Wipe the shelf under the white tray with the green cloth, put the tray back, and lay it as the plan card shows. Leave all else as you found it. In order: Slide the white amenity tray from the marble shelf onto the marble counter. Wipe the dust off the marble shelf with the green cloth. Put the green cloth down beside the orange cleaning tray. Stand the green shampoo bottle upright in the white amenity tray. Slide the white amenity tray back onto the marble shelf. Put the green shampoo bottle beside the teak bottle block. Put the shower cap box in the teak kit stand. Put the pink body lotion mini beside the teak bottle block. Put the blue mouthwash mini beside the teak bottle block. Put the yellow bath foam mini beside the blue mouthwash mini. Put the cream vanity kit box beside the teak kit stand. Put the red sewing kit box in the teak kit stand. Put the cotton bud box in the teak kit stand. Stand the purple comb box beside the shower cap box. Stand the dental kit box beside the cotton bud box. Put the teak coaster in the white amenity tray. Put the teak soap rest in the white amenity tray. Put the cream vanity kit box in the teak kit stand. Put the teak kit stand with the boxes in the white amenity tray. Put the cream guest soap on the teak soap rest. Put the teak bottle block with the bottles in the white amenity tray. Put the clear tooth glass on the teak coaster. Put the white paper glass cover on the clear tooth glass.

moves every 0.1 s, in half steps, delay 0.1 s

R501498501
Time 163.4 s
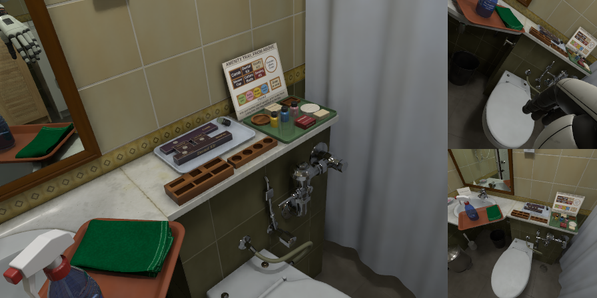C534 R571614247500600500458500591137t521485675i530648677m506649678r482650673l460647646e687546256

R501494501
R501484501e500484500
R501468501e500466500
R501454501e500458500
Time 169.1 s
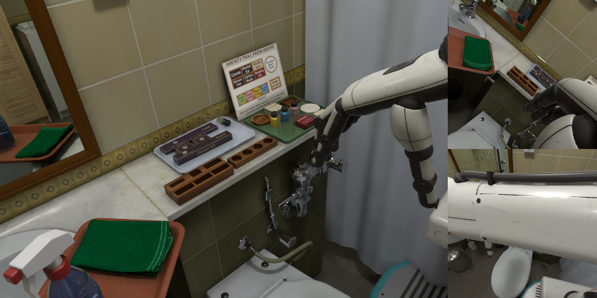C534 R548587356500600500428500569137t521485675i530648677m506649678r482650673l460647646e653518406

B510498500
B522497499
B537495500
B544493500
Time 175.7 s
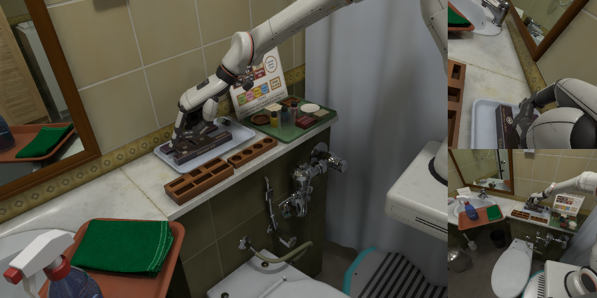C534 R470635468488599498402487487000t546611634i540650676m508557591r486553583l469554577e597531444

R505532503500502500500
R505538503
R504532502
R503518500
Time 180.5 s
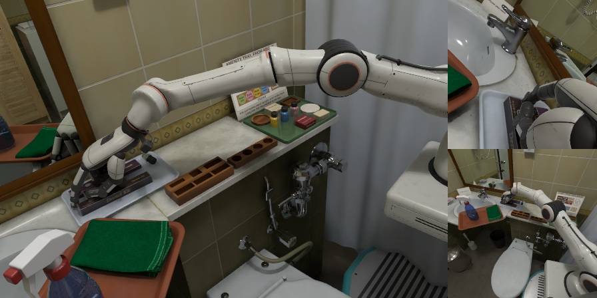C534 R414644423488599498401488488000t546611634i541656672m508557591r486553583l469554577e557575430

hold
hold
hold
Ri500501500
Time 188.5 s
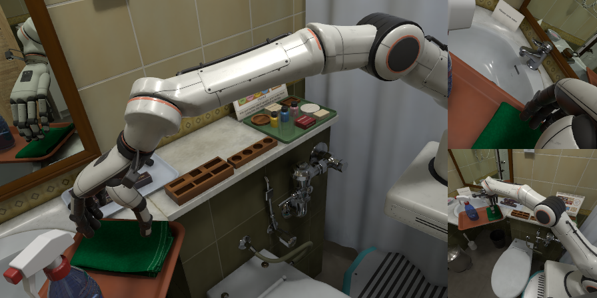C534 R436626375500600500401500514089t522515676i530626678m506624678r483626673l461623655e570557405

R503506500t500502500i500488500m500495500r500489500l500495500
R503508500t500502500i500495500m500495500r500495500l500496500
R501506501t500499500i500501500m499500500r500497500
R501504501t500507500i500497500m500497500
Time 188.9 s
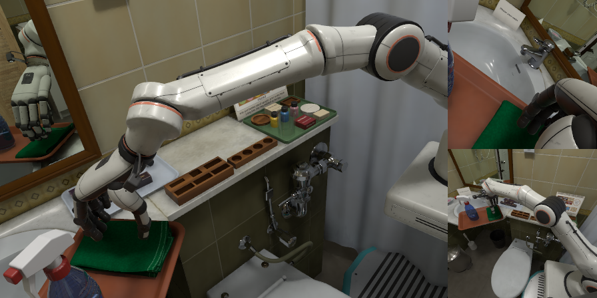C534 R436628375500600500401500514075t522519676i530614678m506615678r483615673l461617655e569557405

R503506500t500501500i500497500m500498500
R503506500t500506500i500496500
R503506500t500498500i500499500
R503506500
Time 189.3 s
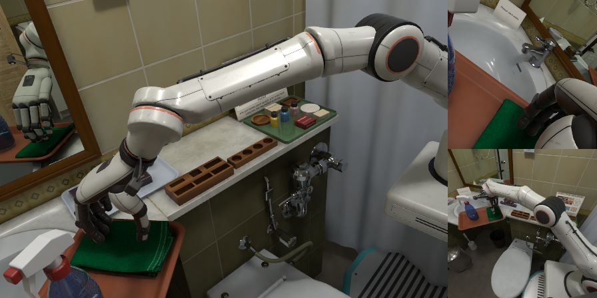C534 R436630375500600500401500514068t522523676i530612678m506613678r483614673l461616655e569557405

R503506500i500501500
R503506500t500499500
R501506501499502499500
R501504501
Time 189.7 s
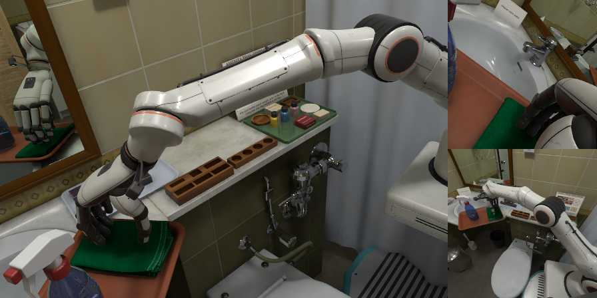C534 R436632375500600500401500514071t521521676i530612678m506613678r483614673l461616655e569558405

R503502500
hold
R503496500
hold
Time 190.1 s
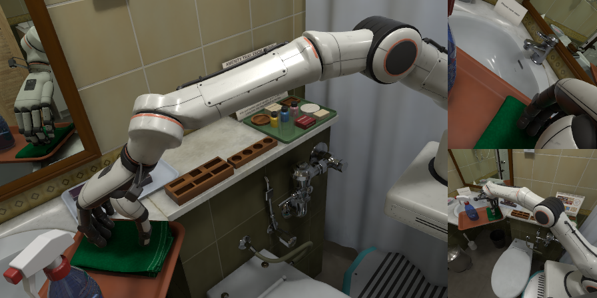C534 R436633375500600500401501514071t521521676i530612678m506613678r483614673l461616655e569558405

hold
R503502500
R503506500
R503508500501498501500
R501508499
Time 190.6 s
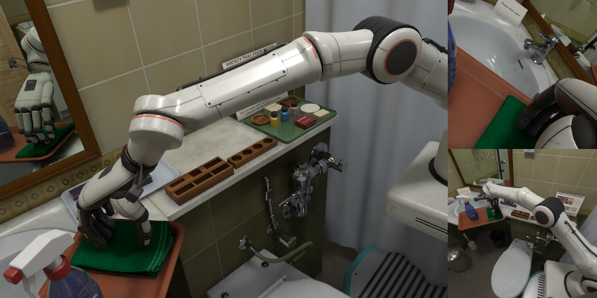C534 R436634375500600500401500514071t521521676i530612678m506613678r483614673l461616655e569558405

R501506499
R501506501
R501508501
R503510500
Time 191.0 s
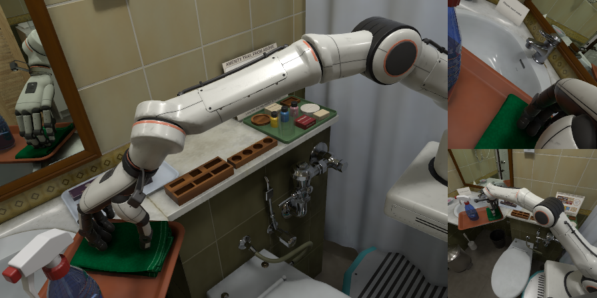C534 R436636375500600500401500513071t521521676i530612678m506612678r483614673l461616655e568559405

R503510500
R503510500
R503498500500500500500
Rr499500500
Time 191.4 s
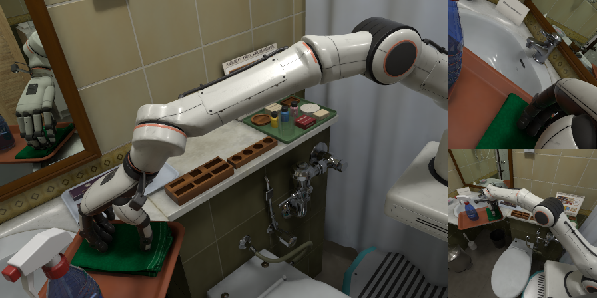C534 R436636375499600500401499514071t521520676i530612678m506612677r483613673l461616655e568558405

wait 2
Rm500501501
hold
Rt500503500i500498500m500498500r500497500l500498500
R504502502t500505500i500495500m500495500r500495500l500496500
R504504502m500495500r500495500l500496500
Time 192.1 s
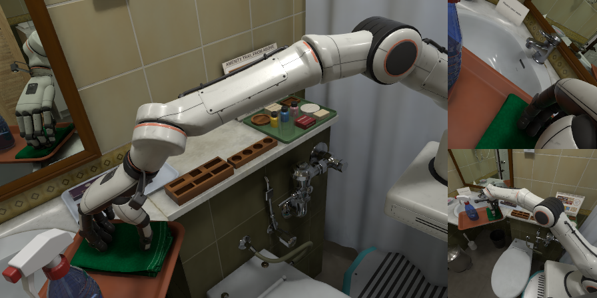C534 R436636375499600500401499514069t521521676i530611678m506611678r482612673l461615655e569558405

Rt500504500i500495500m500495500r500495500l500495500
R503504500t500504500i500495500m500495500r500495500l500495500
Rt500504500i500495500m500495500r500495500l500495500
R504506502t500504500i500495500m500495500r500495500l500495500
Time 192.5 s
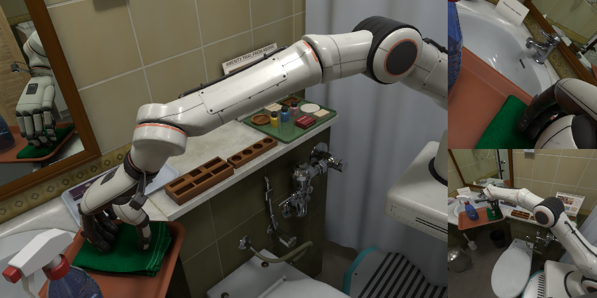C534 R436636375499600500401499514059t522525677i530605678m506605678r482605673l461608655e568558405

Rt500504500i500495500m500495500r500495500l500495500
Rt500505500i500495500m500495500r500495500l500495500
R503506500t500505500i500495500m500495500r500495500l500495500
Rt500505500i500495500m500495500r500495500l500495500
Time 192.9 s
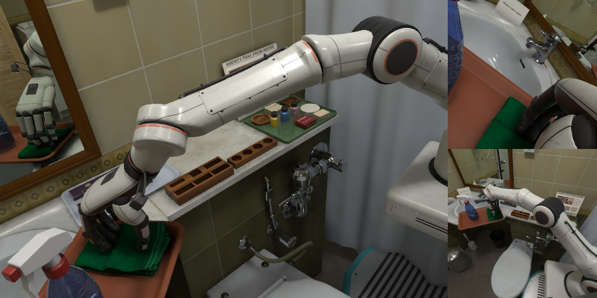C534 R436636375499600500401499513050t522529677i530600678m506599678r482599673l461602655e568558405

Rt500506500i500495500m500495500r500495500l500495500
Rt500506500i500495500m500495500r500495500l501495500
Rt500506500i500495500m500495500r500495500l501495500
R504508502t500506500i500494500m500495500r500494500l500495500
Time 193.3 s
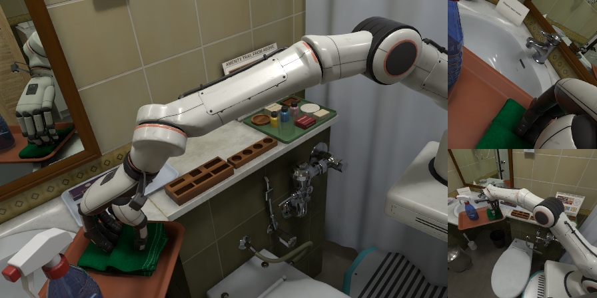C534 R436636375499600500401499513039t521534677i529594678m506593678r482592673l461595655e568559405

Rt500507500i500494500m500495500r500494500l500495500
Rt500507499i500494500m500495500r500494500l500495500
Rt500508499i500494500m500495500r500494500l500495500
Rt500507499i500493499m500495500r500494500l500495500
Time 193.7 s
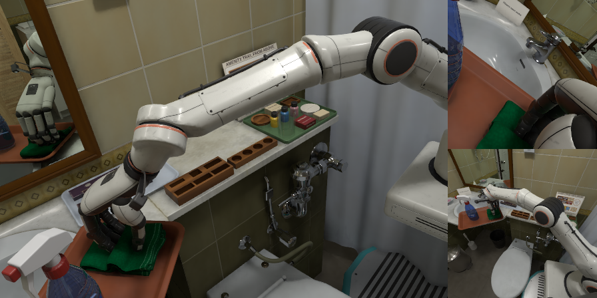C534 R436637375499600500401499513027t521539677i529588679m506587678r482585673l461589655e568559405

Rt500503500i500493500m500495500r500494500l500495500
R506506500t500501500i500493500m500495500r500494500l500495500
Ri500499499m500495499r500494499l500495500
Rt500502499m500494499r500493499l500494500
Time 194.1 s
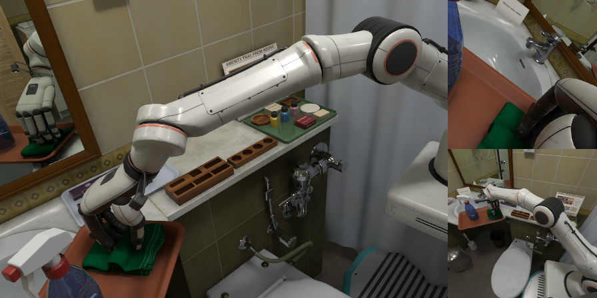C534 R436636375499600500401499514022t521539677i530583679m506582678r482578673l461582655e569558405

Rm500494500r500494500l500494500
Rr500495500l501494500
Rt500505499m500499499r501503500l500499500
R504508502t501517496i500494498m500497497l500504500
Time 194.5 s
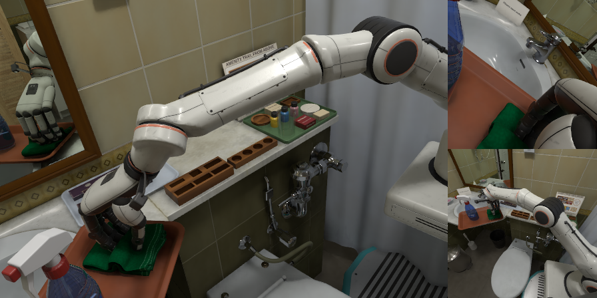C534 R436636375499600500401499513021t521539677i529584678m506579679r482572673l461575655e569558405

Rt502529492i500487496m500493496l500504500
Rt504537488i499483494m500490496
hold
Ri499484494r500499500l500499500
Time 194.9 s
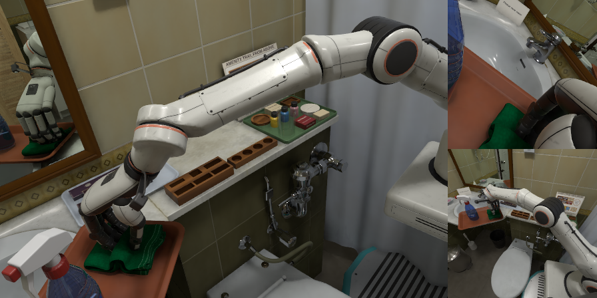C534 R436637375499600500401499513013t520547676i529581677m505580678r483576673l461579655e569558405

Rt505532488m501488495
Ri499483494r500498500
Rt505533488l500499500
hold
Ri499483494m501487495
Ri499482494r500498499l500499500
R503504503t505534488
R504488502m501487495l501499500
R504466502t505535487i499482493m501486495r500498500l501499500
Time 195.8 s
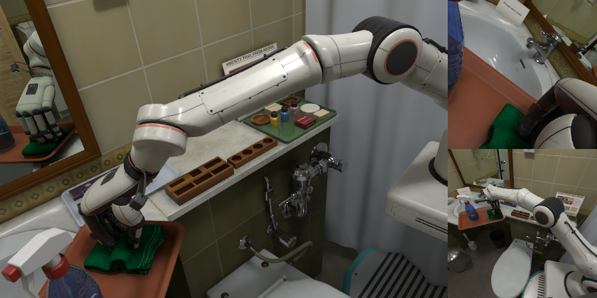C534 R436635375499600500401499513012t520547676i529581678m505579679r482574673l461576655e569558405

R501440501i499481493l500498500
R503422503t505535487r500497500
R508410515t505536487m501486494
R514408530500496500500i500481493
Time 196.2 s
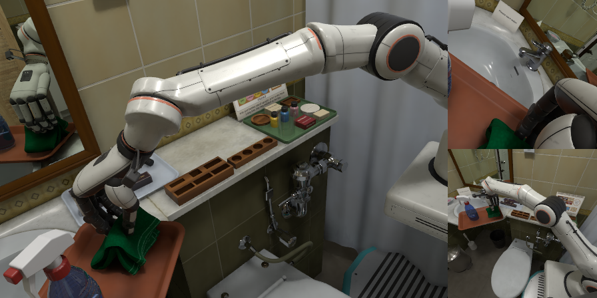C534 R436621376499600500401499513012t519547677i529580678m505579679r482572673l460574655e570556406

R525428561499486499500m501485494l500499500
R536460586499478499500i499480493r500498499
R541484603499476499500t505537486
R541496603499476499500t505538486i498480492m502485493
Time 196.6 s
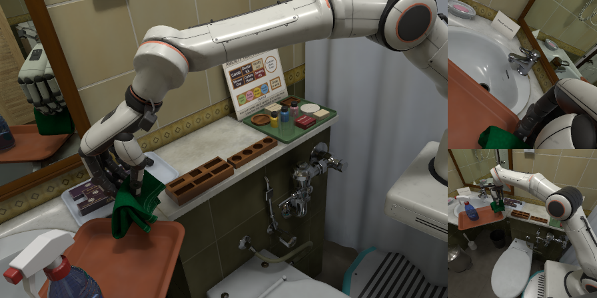C534 R443610393499600500400499499011t521546677i530580679m505578680r482571673l460573655e579544416

R541500603499476499500
R541500603499478499500
R543498604500478497500
R544500603500478497500
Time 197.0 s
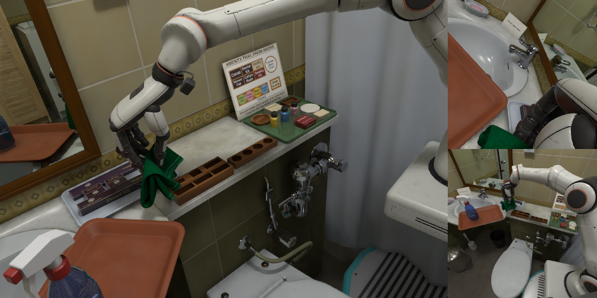C534 R451611415499600500402499481011t522546677i529580679m506577680r482570673l460573655e586536426

R543500604499476499500
R541498603499476499500i499479492
R541500603500478497500
R541504600500478497500
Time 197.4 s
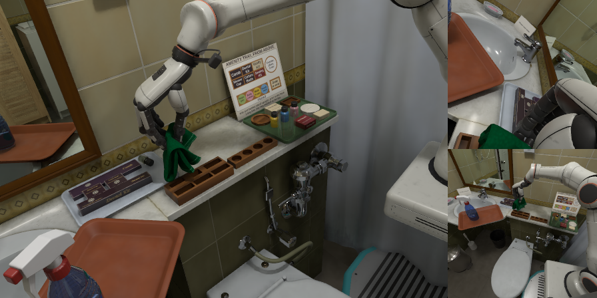C534 R459611438499600500407499464011t523547677i530580679m506577680r482570673l460573655e590534436

R535528590500478497500t502538486
R523556571500482497500
R508576536500490497500m501485493
R500574508
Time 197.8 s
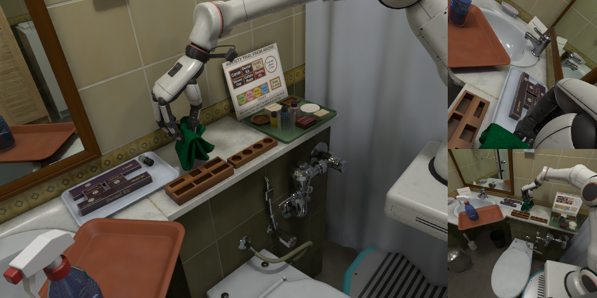C534 R463622453499600500412499452011t524547677i530581679m506577680r482570673l460573655e587538443

R497560494
R497542494t502538485
R500522497500500500500
hold
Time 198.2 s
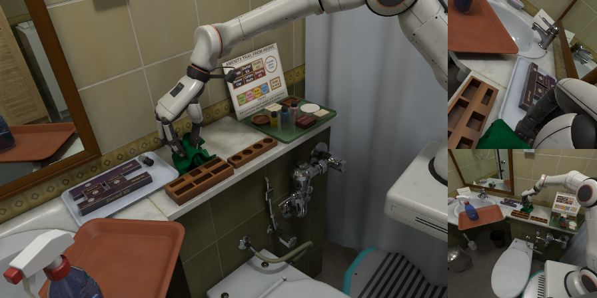C534 R462632452500600500412500452011t524547677i530581679m506577680r482570673l460573655e584540443

hold
hold
R501500499
R501504499
R501508499
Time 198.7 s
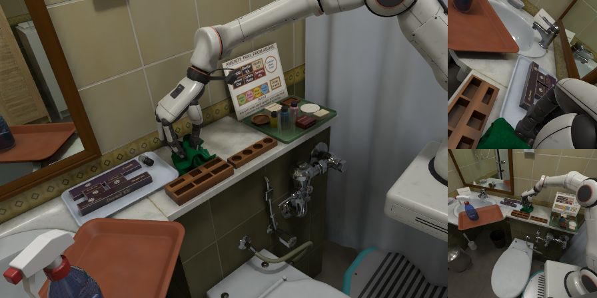C534 R462633452500600500412500452011t524547677i530581679m506577680r482570673l460573655e584540443

R503510500
R503510500
R503510500
R504512499
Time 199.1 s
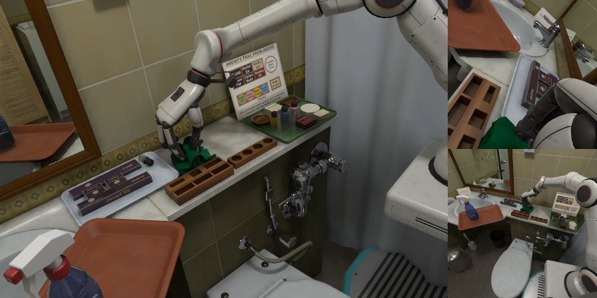C534 R462634452500600500412500452011t524547677i530581679m506577680r482570672l460573655e584541444

R504514499
R501496501
R503492503
R504498502
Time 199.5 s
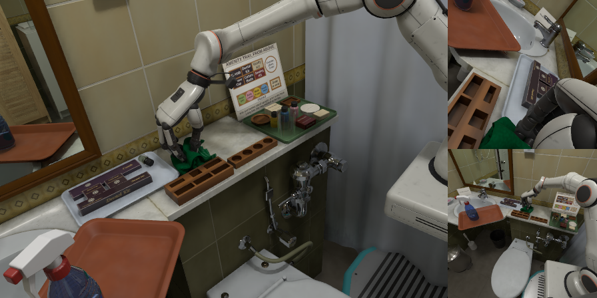C534 R462634452500600500412500452011t524547677i530581679m506577680r482570672l460573655e584541443

hold
hold
hold
R514500509
R541504531
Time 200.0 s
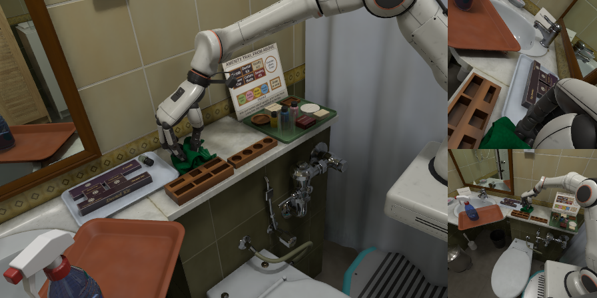C534 R464634453500600500412500452011t524547677i530581679m506577680r482570672l460573655e584540444

R563504549
R571504555
R574506555500500500500
R572506553
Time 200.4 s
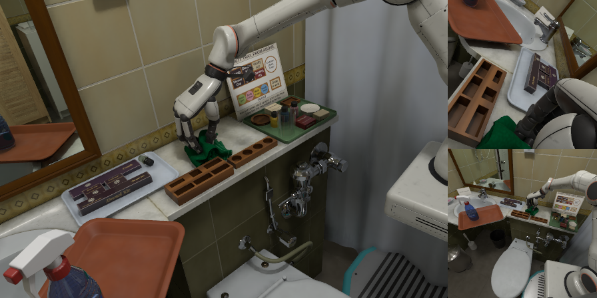C534 R478635465498600500412499453011t524547677i530581679m506577680r482570672l460573655e593534446

R572504553
R574506555
R574506555
R572504553
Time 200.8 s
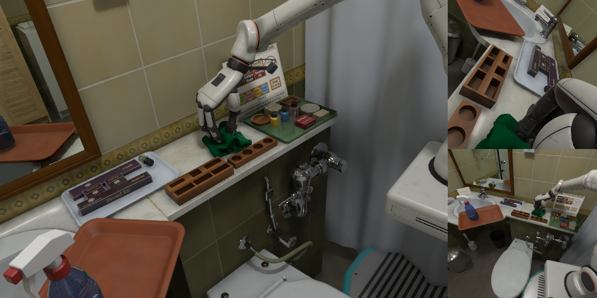C534 R491636475498600500412498453011t524547677i530581679m506577680r482570672l460573655e601530448

R555504553
R516506550
R477506534
R451506496
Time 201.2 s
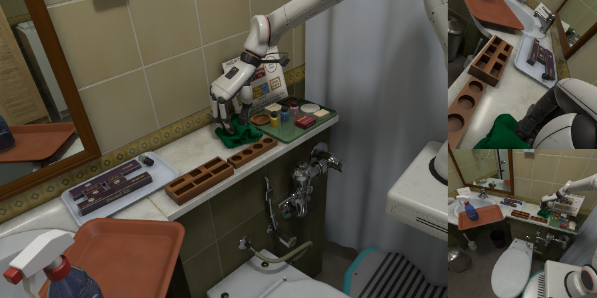C534 R493636485499600499412499452011t524547677i530581679m506577680r482570672l460573655e601532452

R437506463m501485493
R432504445
R432504443
R435506446
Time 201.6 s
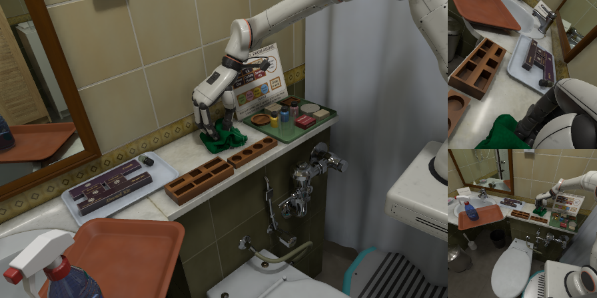C534 R479636474501600500412501452010t524547677i530580679m505577680r482570672l460573655e593536451

R433506447
R433504447
R434506444
R434506444
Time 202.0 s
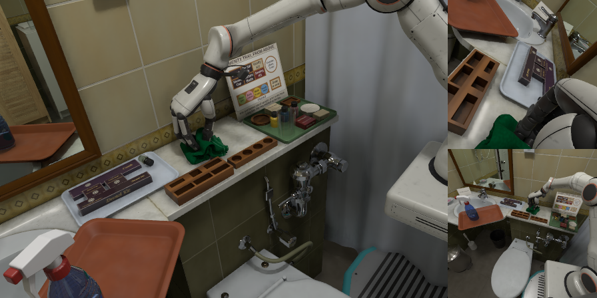C534 R466636464501600500412501452010t524547677i530580679m505577680r482570672l460573655e584541448

R438506458501500504500
R452506497507500507500
R480506531508500509500
R523506549
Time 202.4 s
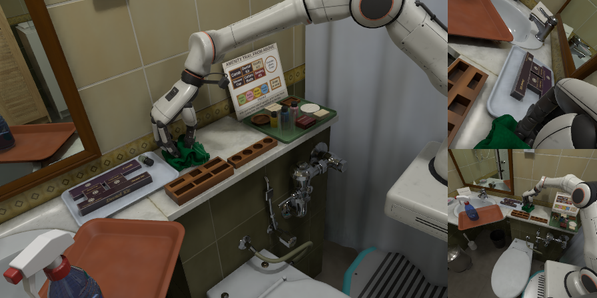C534 R456636462498600504412500452010t524547677i530581679m505577680r482570672l460573655e579546447

R558506555
R573506558
R574508555
R572508553
